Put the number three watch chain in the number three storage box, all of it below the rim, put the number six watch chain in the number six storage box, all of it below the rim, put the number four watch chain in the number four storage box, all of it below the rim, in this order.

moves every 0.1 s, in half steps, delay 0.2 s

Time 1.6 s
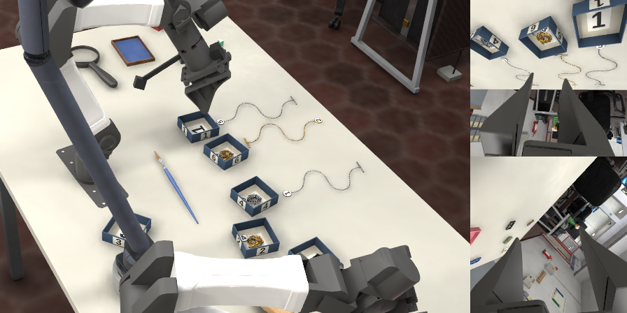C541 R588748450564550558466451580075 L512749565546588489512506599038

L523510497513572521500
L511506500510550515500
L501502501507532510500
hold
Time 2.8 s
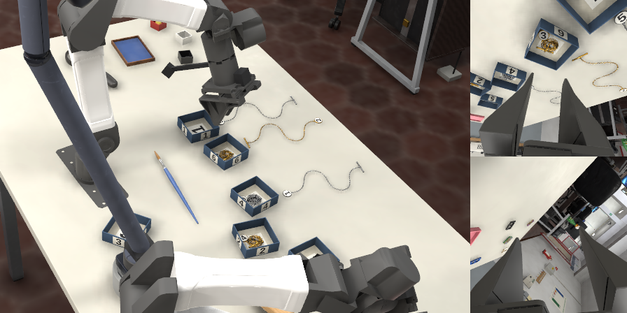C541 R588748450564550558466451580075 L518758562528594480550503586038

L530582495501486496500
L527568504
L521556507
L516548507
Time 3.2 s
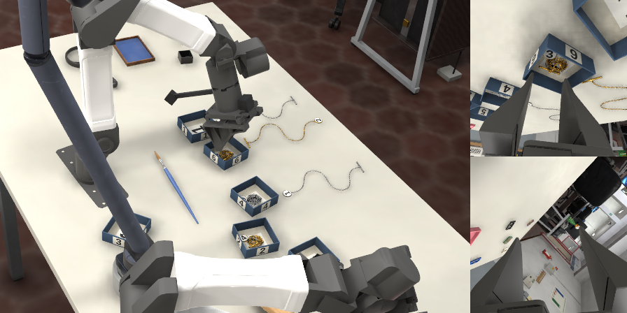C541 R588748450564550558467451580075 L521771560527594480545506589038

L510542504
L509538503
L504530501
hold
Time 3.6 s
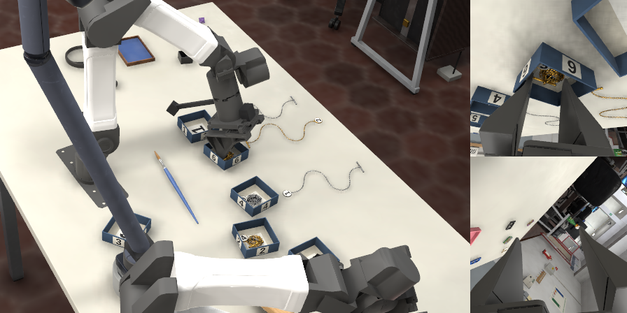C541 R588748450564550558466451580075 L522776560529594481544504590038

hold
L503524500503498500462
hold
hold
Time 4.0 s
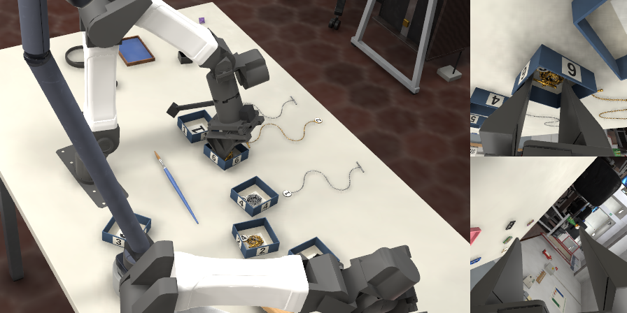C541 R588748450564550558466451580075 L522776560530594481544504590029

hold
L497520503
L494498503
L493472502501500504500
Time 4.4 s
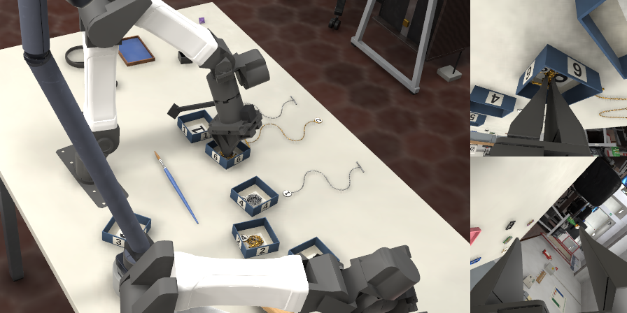C541 R588748450564550558466451580075 L523776560531593481543504590004

L492438500
L490402499
L493376496
L491366495
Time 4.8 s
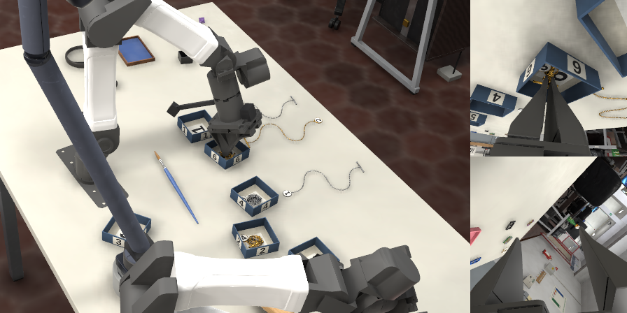C541 R588748450564550558467451580075 L522772560529594481543505590004

L484370488501500504500
L477380483
L474400484
L476422488
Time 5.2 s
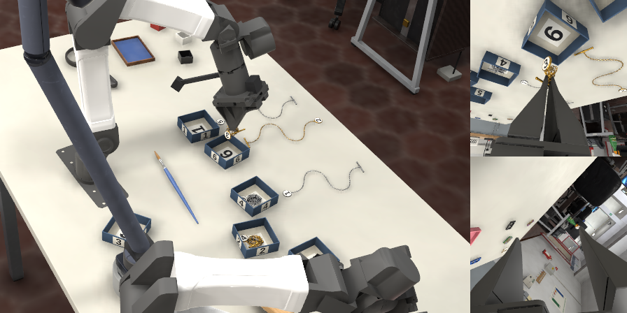C541 R588748450564550558466451580075 L525754560533593482544502590004

L474448492
hold
hold
L487488496
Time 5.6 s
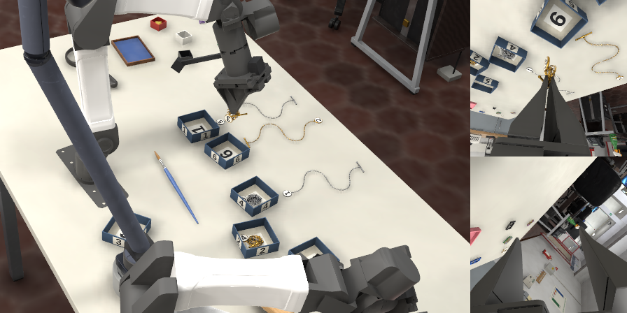C541 R588748450564550558467451580075 L523745559530594482544504590004

hold
hold
hold
hold
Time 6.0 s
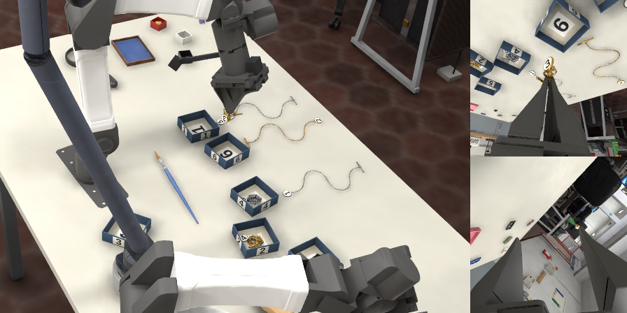C541 R588748450564550558466451580075 L522745559528594481543505590003

hold
hold
hold
hold
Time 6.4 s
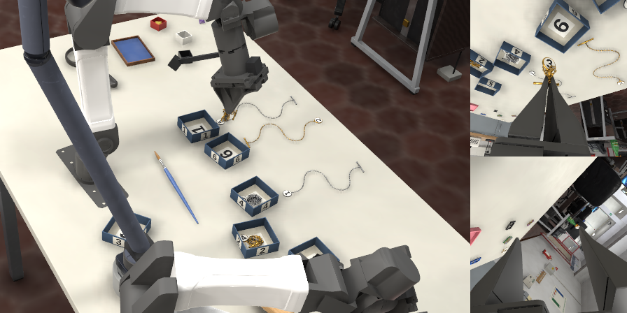C541 R588748450564550558466451580075 L521745559528594481543505590003

hold
hold
hold
hold
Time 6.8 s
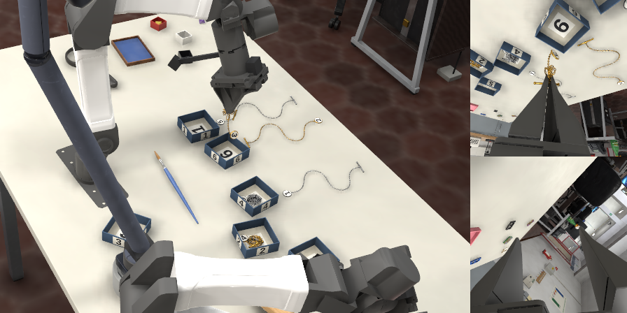C541 R588748450564550558466451580075 L521745559528594481543505590003

hold
hold
hold
hold
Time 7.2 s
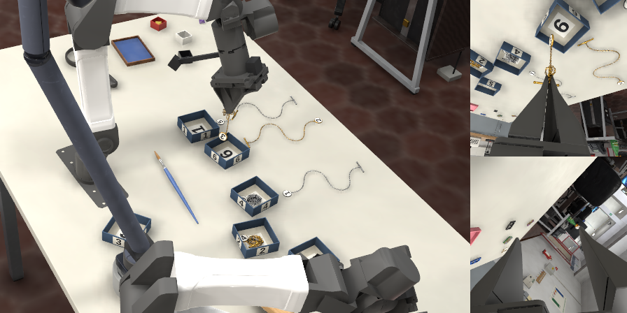C541 R588748450564550558466451580075 L521745559528594481543505590003

hold
hold
hold
hold
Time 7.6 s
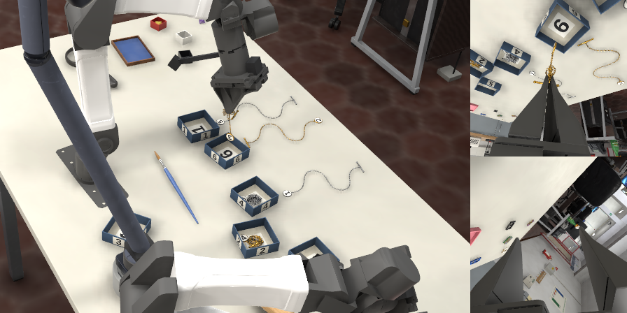C541 R588748450564550558466451580075 L521745559528594481543505590003

hold
hold
hold
hold
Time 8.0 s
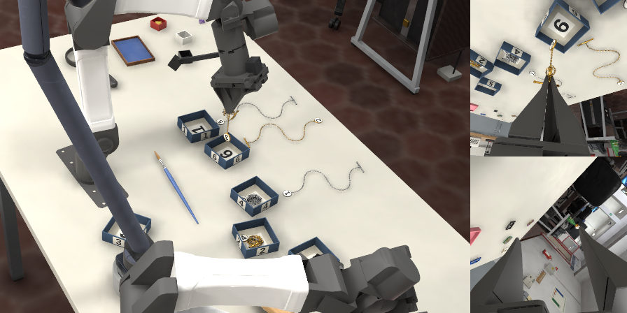C541 R588748450564550558466451580075 L521745559528594481543505590003

hold
hold
hold
hold
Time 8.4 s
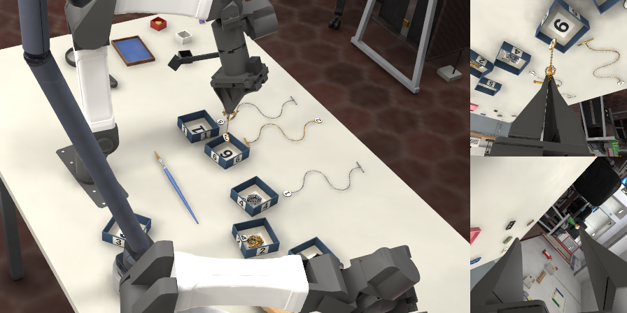C541 R588748450564550558466451580075 L521745559528594481543505590003

hold
hold
hold
hold
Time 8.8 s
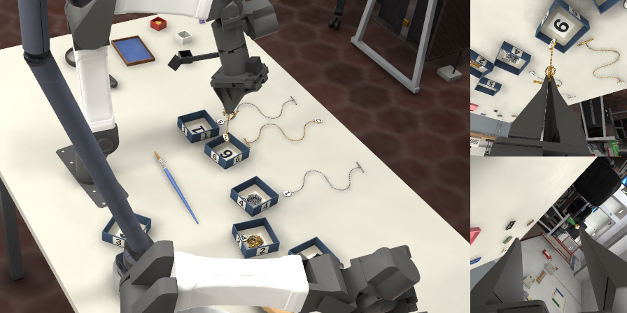C541 R588748450564550558466451580075 L521745559528594481543505590003

hold
hold
hold
hold
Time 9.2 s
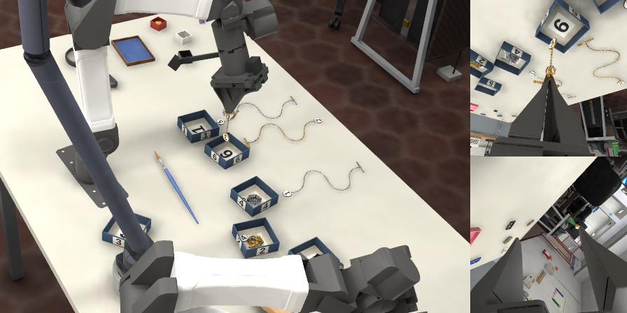C541 R588748450564550558467451580075 L521745559528594481543505590003

hold
hold
hold
hold
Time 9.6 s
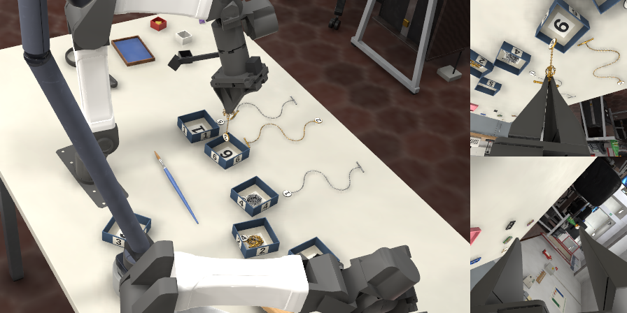C541 R588748450564550558467451580075 L521745559528594481543505590003

hold
hold
hold
hold
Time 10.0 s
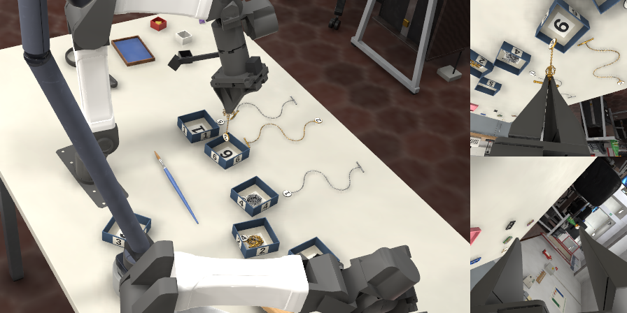C541 R588748450564550558467451580075 L521745559528594481543505590003

hold
hold
hold
hold
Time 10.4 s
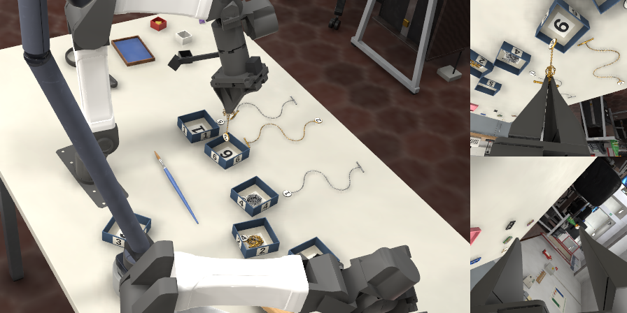C541 R588748450564550558467451580075 L521745559528594481543505590003

hold
hold
hold
hold
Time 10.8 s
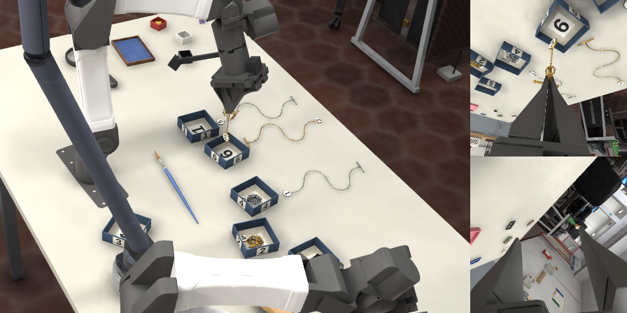C541 R588748450564550558467451580075 L521745559528594481543505590003

hold
hold
hold
hold
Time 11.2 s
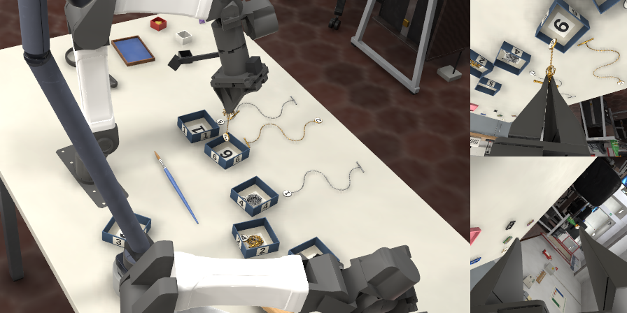C541 R588748450564550558467451580075 L521745559528594481543505590003

hold
hold
hold
hold
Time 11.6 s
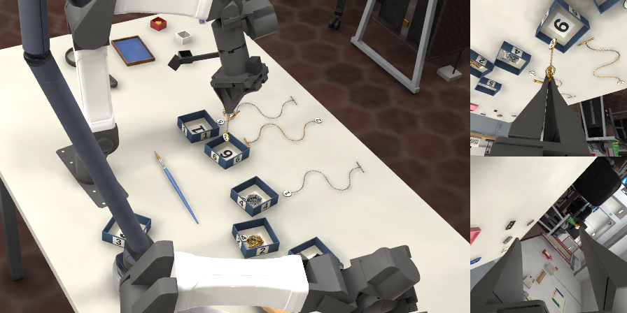C541 R588748450564550558467451580075 L521745559528594481543505590003

hold
hold
hold
hold
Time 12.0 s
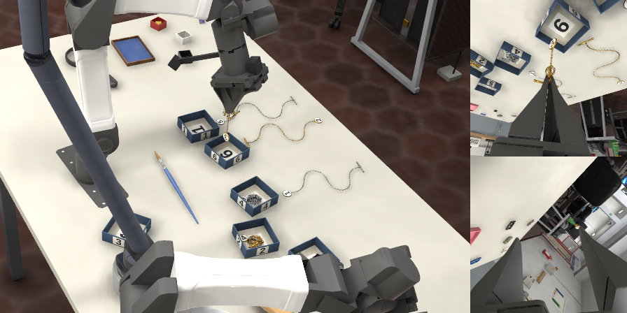C541 R588748450564550558467451580075 L521745559528594481543505590003

hold
hold
hold
hold
hold
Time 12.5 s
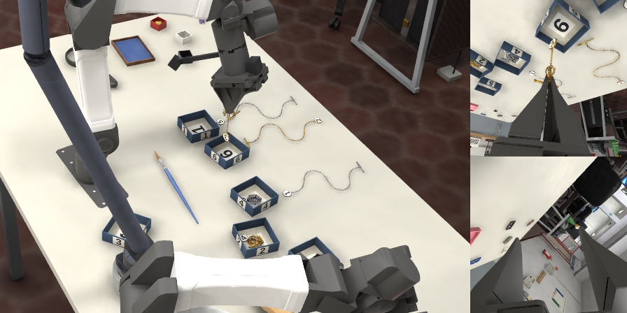C541 R588748450564550558467451580075 L521745559528594481543505590003

hold
hold
L498490490503500494500
L491490478503502491500
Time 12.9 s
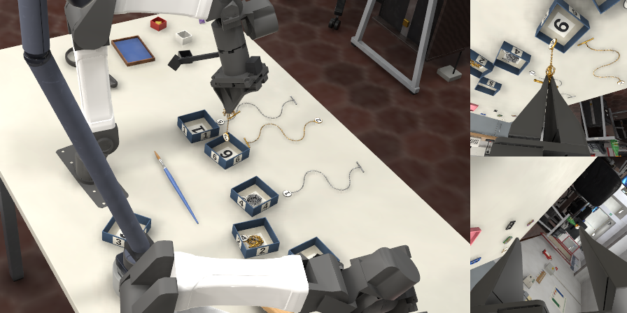C541 R588748450564550558467451580075 L521745559528594481543505590003

L479494455505506489500
L462498433505508489500
L435504409506510494500
L412506396504508499500
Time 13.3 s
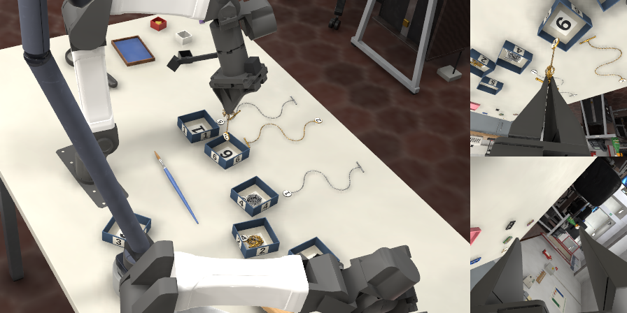C541 R588748450564550558467451580075 L520744556530594481545503589003

L396504389503508503500
L385502389504506507500
L381504396504504510500
L376508401506502514500
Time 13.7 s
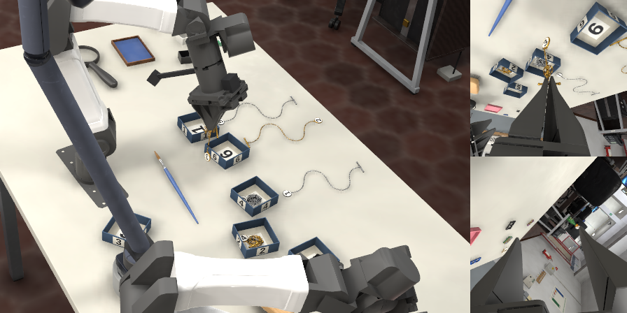C541 R588748450564550558467451580075 L508745540531593479554500584003

L381512408507498515500
L389512410510496513500
L399510411510494510500
L409506410511490505500
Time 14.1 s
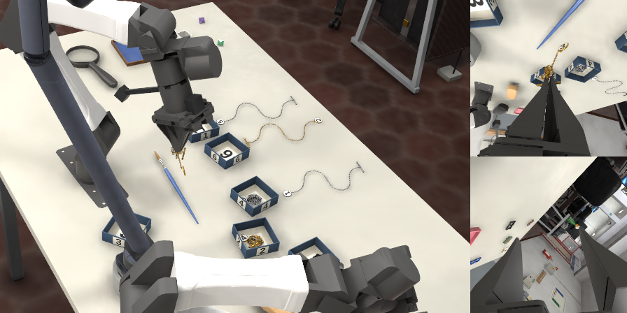C541 R588748450564550558467451580075 L492745523527594477564501577003

L426502407507488501500
L443500406504484499500
L465496421500482494500
L480490437
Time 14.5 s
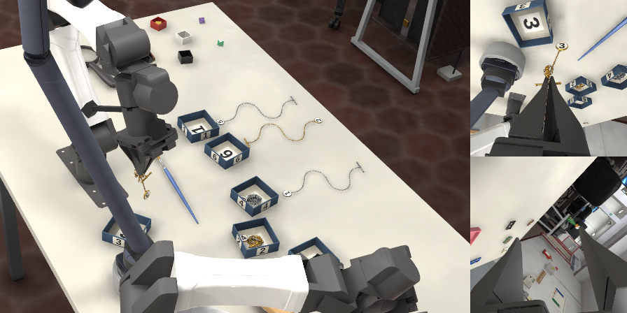C541 R588748450564550558466451580075 L478746508522595479571500571003

L495488456494484492500
hold
L508490483494490494500
hold
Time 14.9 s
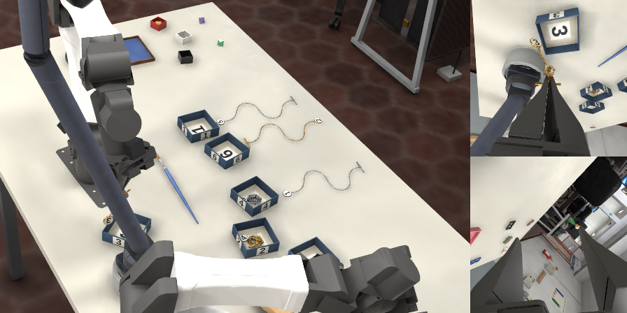C541 R588748450564550558467451580075 L473746500523595481568498574003

hold
hold
hold
hold
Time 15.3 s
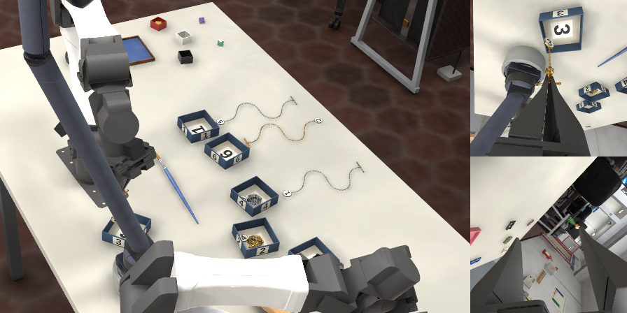C541 R588748450564550558467451580075 L473746500524595481565498576003

hold
hold
hold
hold
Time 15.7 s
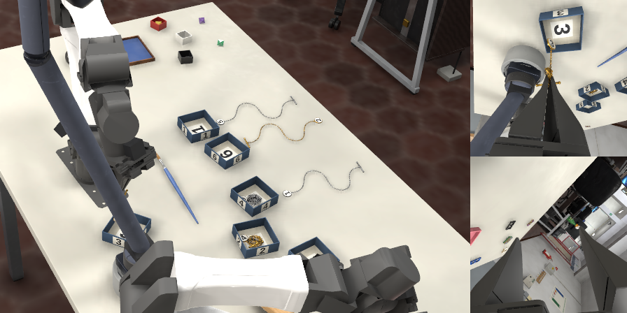C541 R588748450564550558467451580075 L473746500524595481565498576003

hold
L505492489
hold
hold
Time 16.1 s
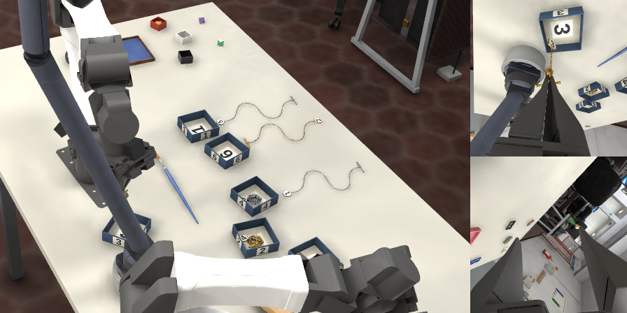C541 R588748450564550558467451580075 L473746500524595481565498576003

hold
hold
hold
hold
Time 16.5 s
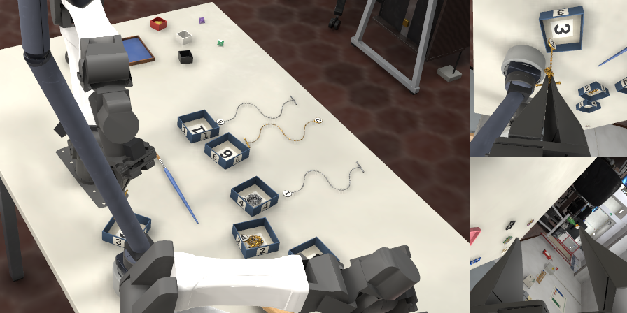C541 R588748450564550558467451580075 L473746500525595481565498576003

hold
hold
hold
hold
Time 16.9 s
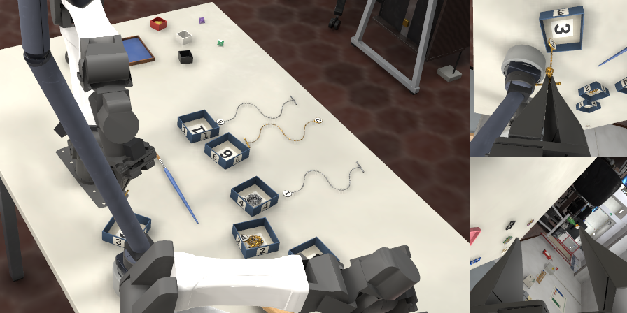C541 R588748450564550558467451580075 L473746500525595481565498576003

hold
hold
hold
hold
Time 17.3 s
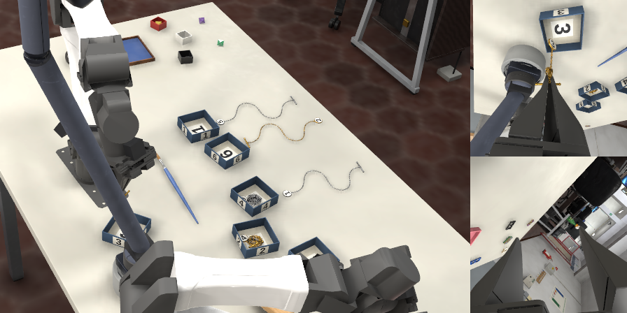C541 R588748450564550558467451580075 L473746500525595481565498576003

hold
hold
hold
hold
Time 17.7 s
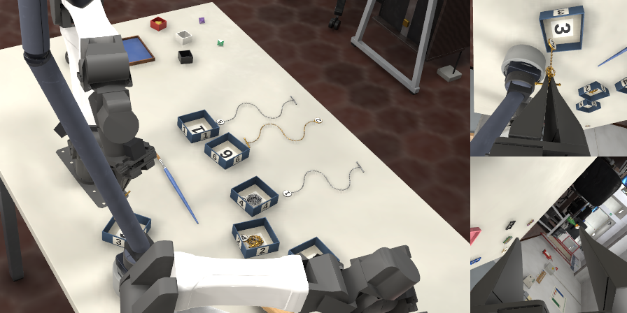C541 R588748450564550558467451580075 L473746500525595481565498576003

hold
hold
hold
hold
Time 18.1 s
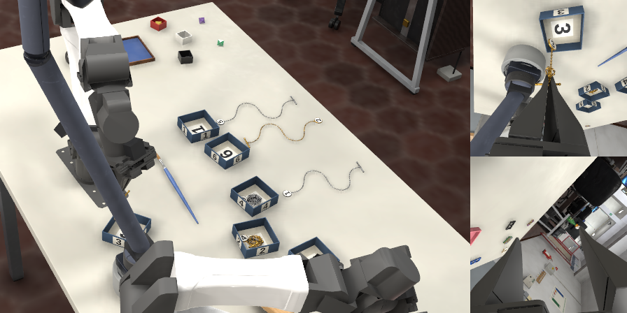C541 R588748450564550558467451580075 L473746500525595481565498576003

hold
hold
hold
hold
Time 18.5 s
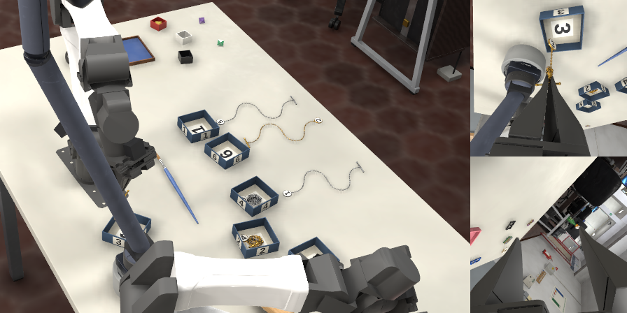C541 R588748450564550558467451580075 L473746500525595481565498576003

hold
hold
hold
hold
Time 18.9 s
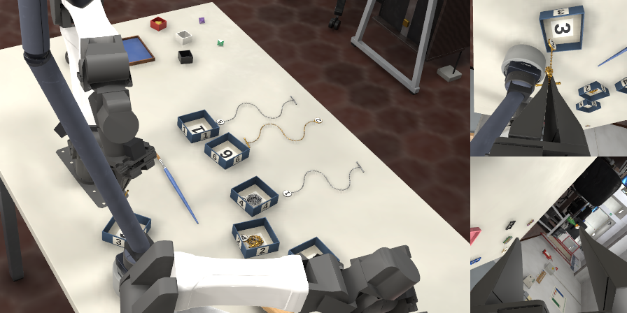C541 R588748450564550558467451580075 L473746500525595481565498576003

hold
hold
hold
hold
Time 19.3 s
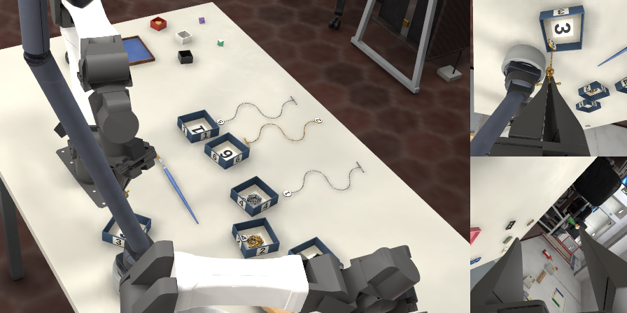C541 R588748450564550558467451580075 L473746500525595481565498576003

hold
hold
hold
L515498495491492495500
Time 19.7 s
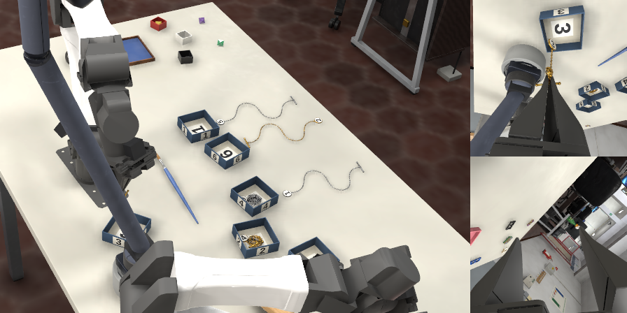C541 R588748450564550558467451580075 L473746499525595481565498576003

L524502501489486492500
L531508511487482490500
L530514521488480489500
L523514519
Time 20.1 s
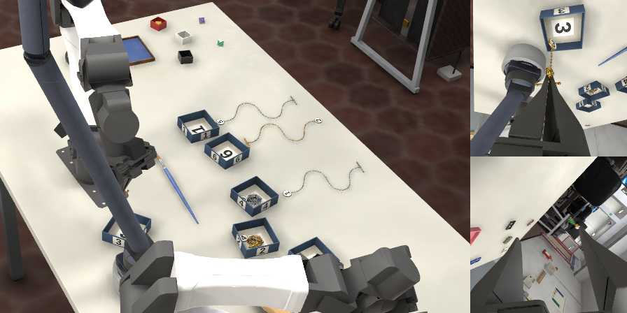C541 R588748450564550558467451580075 L475746499526594479563499578003

L516510512
hold
hold
hold
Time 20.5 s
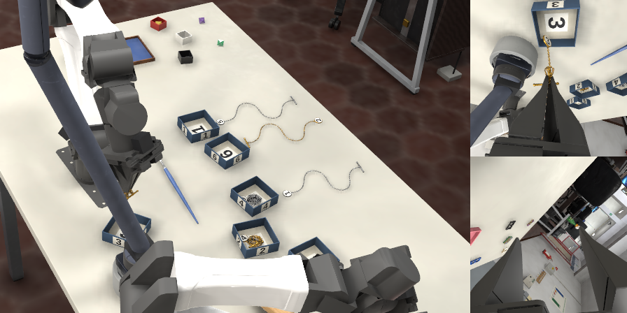C541 R588748450564550558467451580075 L477747502530593479558500582003

hold
hold
hold
hold
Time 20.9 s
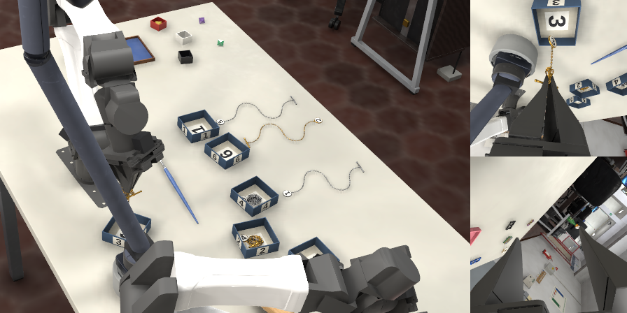C541 R588748450564550558467451580075 L477747502530593478558501582003

hold
hold
hold
hold
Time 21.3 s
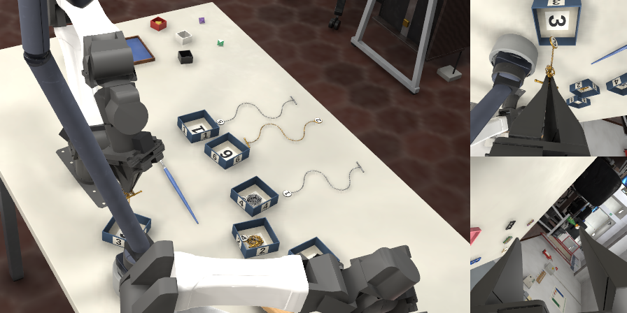C541 R588748450564550558467451580075 L477747502530593478558501582003

hold
hold
hold
hold
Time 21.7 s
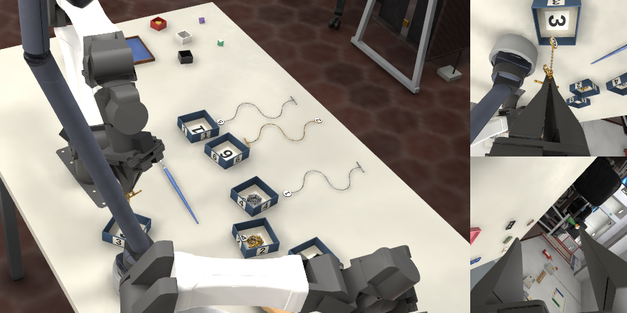C541 R588748450564550558467451580075 L477747502531593478557501582003

hold
hold
hold
hold
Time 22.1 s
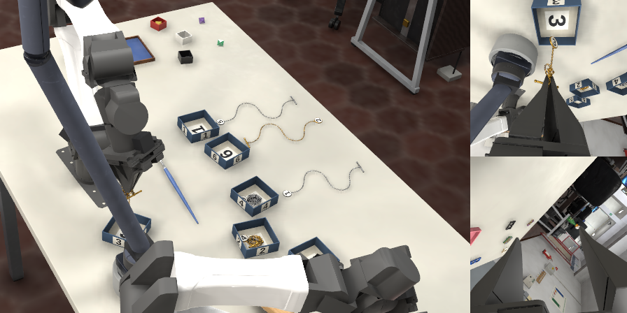C541 R588748450564550558467451580075 L477747502531593478557500582003

hold
hold
hold
hold
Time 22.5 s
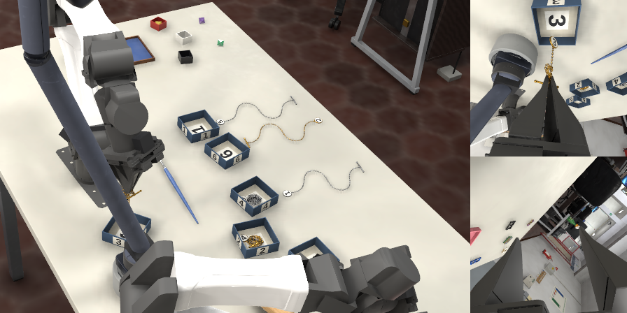C541 R588748450564550558467451580075 L477747502531593478557500582003

hold
hold
hold
hold
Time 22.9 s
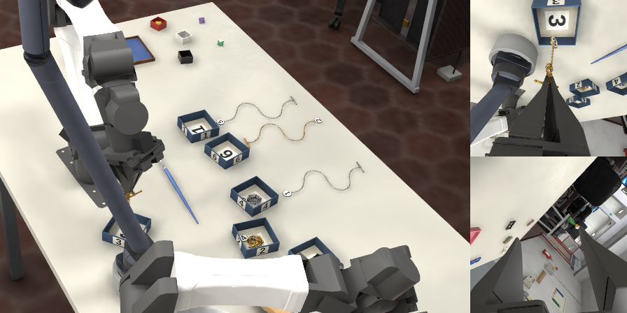C541 R588748450564550558467451580075 L477747502531593478557500582003

hold
hold
hold
hold
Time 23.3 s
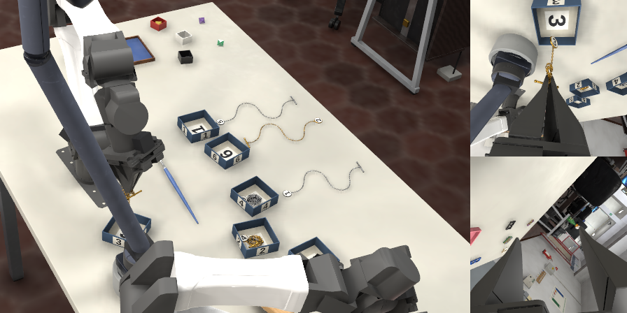C541 R588748450564550558467451580075 L477747502531593478557500582003

hold
hold
hold
hold
